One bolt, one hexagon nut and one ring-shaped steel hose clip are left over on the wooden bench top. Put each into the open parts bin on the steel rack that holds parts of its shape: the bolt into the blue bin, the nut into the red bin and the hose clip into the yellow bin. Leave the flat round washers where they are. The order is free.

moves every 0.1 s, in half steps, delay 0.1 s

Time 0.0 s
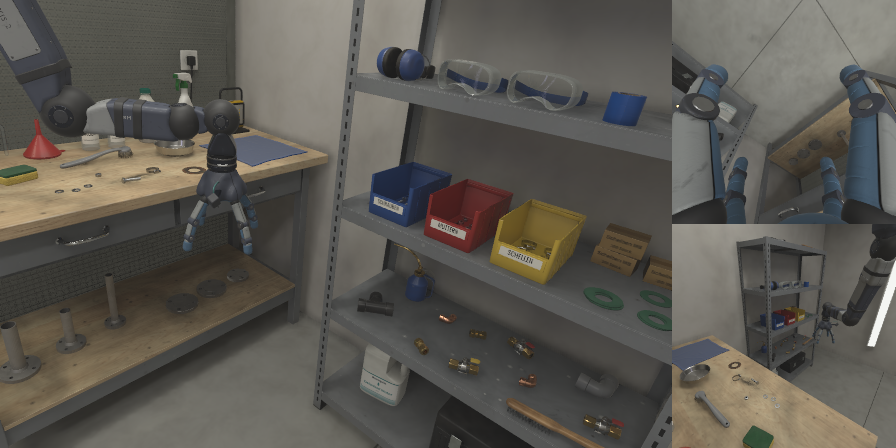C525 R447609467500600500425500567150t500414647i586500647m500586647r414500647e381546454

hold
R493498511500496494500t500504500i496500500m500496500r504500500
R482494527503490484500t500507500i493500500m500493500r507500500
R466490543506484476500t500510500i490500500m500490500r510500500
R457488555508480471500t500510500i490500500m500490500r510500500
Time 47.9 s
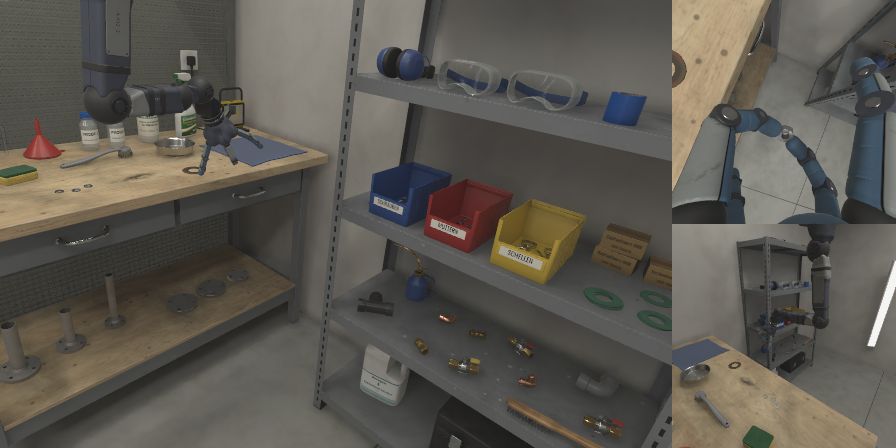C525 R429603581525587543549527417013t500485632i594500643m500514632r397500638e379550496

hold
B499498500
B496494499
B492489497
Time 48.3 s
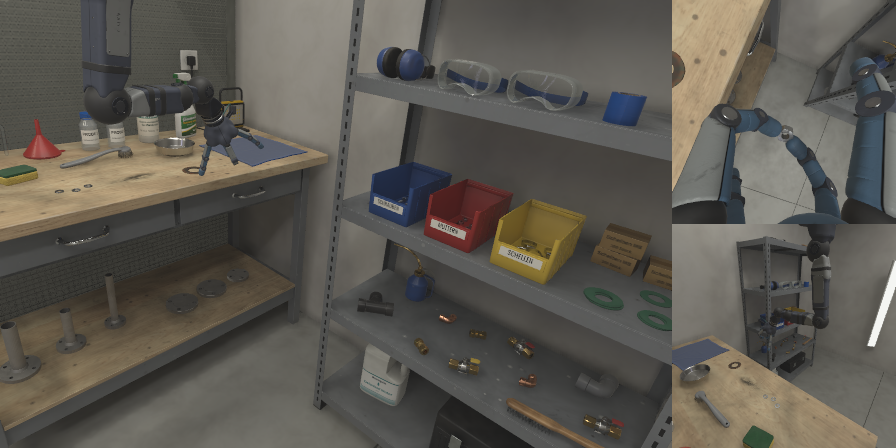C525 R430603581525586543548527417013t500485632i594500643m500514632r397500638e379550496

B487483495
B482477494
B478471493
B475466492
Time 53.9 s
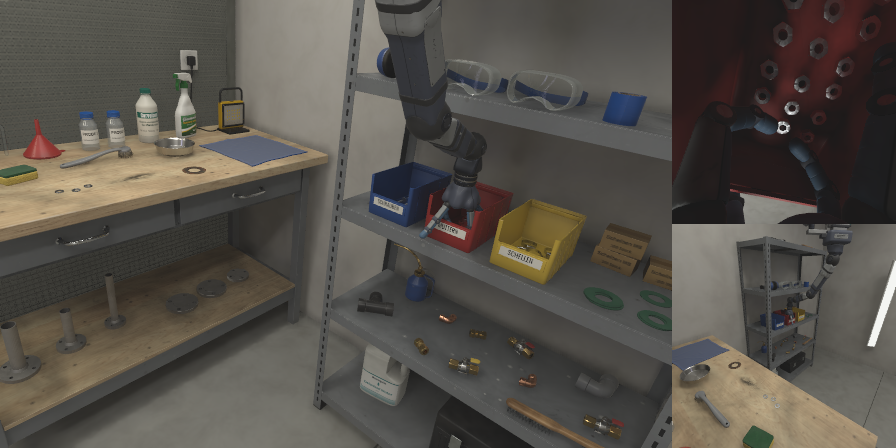C525 R595625530504600505541503409023t500480632i611500632m500519632r391500634e551539480

Ri503500498r496500496
R500500500502500498500
R502492502507500493500
R504482502513502487500
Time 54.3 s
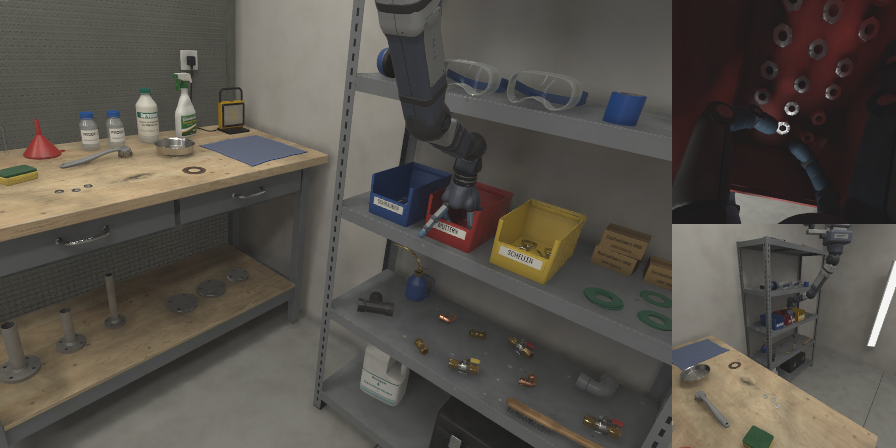C525 R595625530506600506541503409023t500480632i615500629m500520632r387500630e550539479

R505470506522504482500
R507460509528506478500
R505452506532510477500
R504448504532516479500
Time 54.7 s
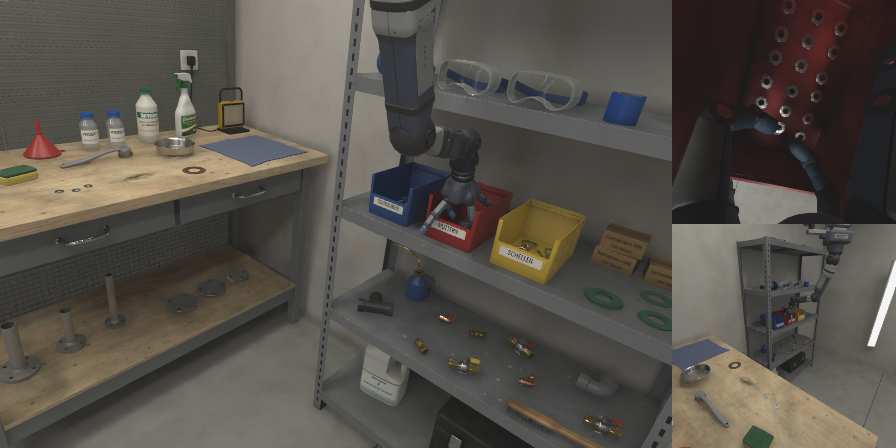C525 R597617532520595522538513409023t500480632i615500629m500520632r386500629e542545470

R496446496531522484500
R489446487529526490500
R469456463520526502500
R450468446511524509500
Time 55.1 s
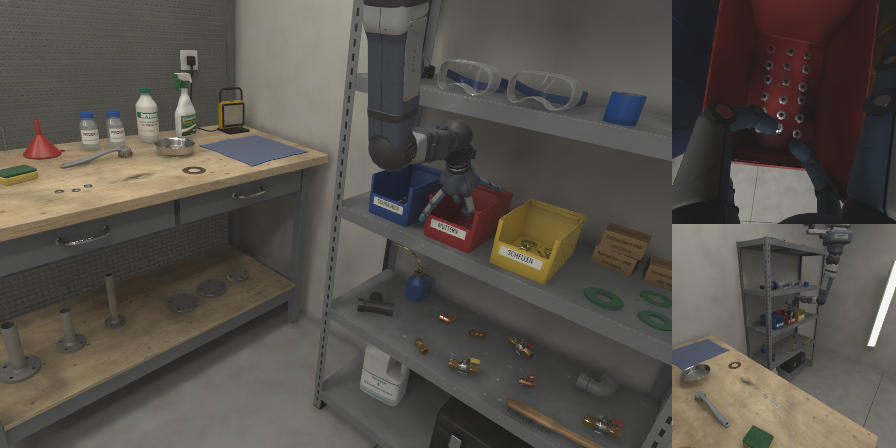C525 R596605530534586537525530408024t500480632i615500629m500520632r386500629e531550458

R441482433505518508500
R435494431501510508500
R436502429
R437504431500502502500
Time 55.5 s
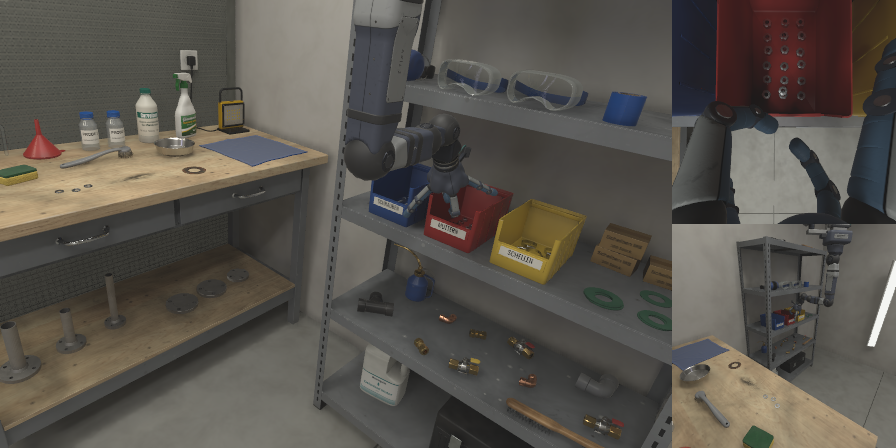C525 R583602515533587537512535407024t500480632i615500629m500520632r386500629e519551444

R443504437500502500500
R454504450502500498500
R474504472
hold
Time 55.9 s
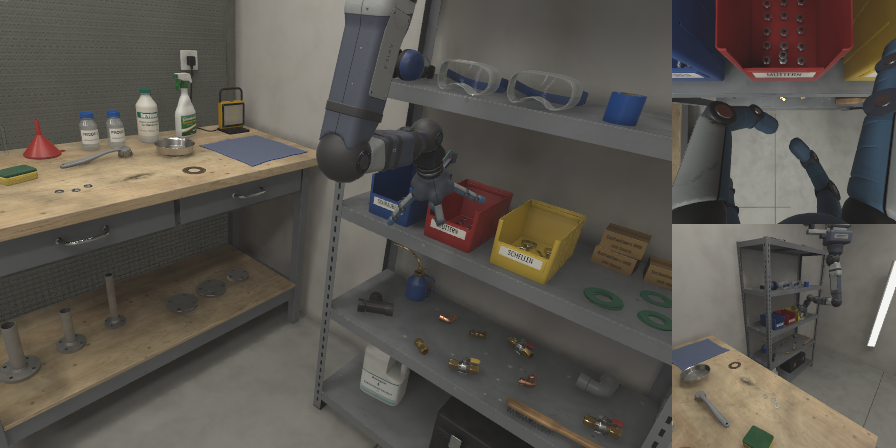C525 R571602503533587537512535407024t500480632i615500629m500520632r386500629e507548430

R502498502
hold
R500500500
hold
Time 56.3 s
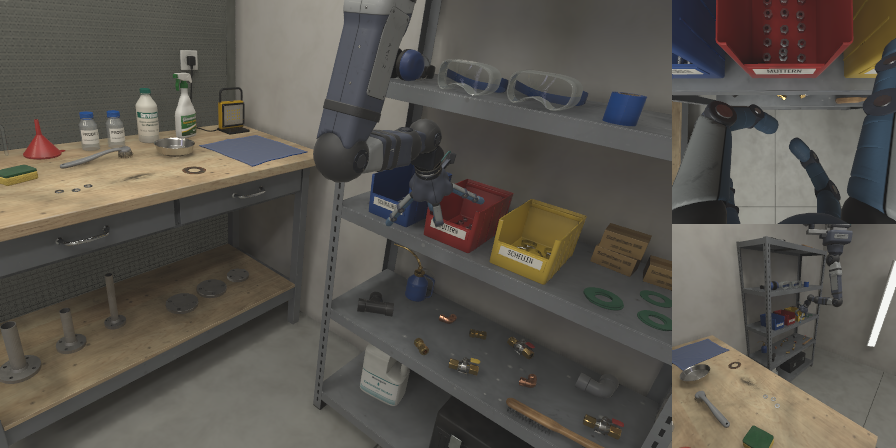C525 R571602503533586537512536407024t500480632i615500629m500520632r386500629e505548429

hold
hold
hold
hold
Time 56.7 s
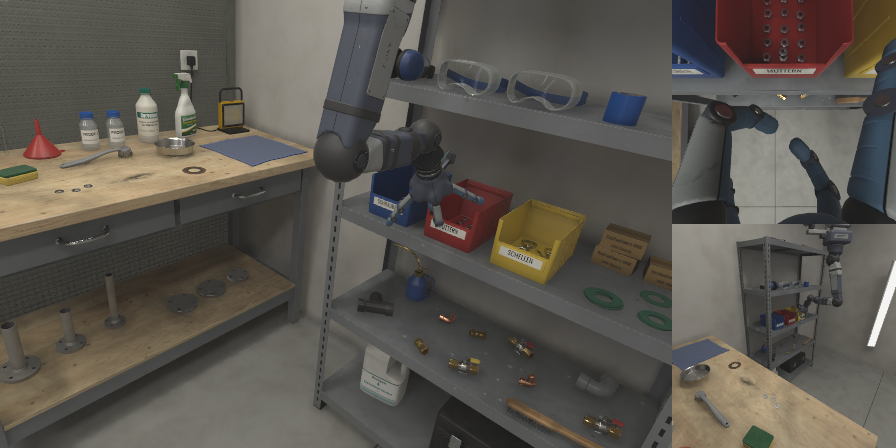C525 R571602503533586537512536407024t500480632i615500629m500520632r386500629e505548429

hold
hold
hold
hold
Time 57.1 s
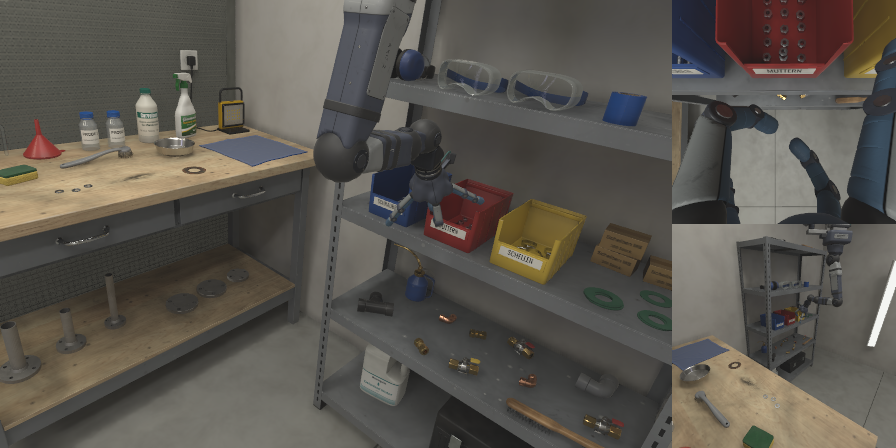C525 R571602503533586537512536407024t500480632i615500629m500520632r386500629e505548429

done
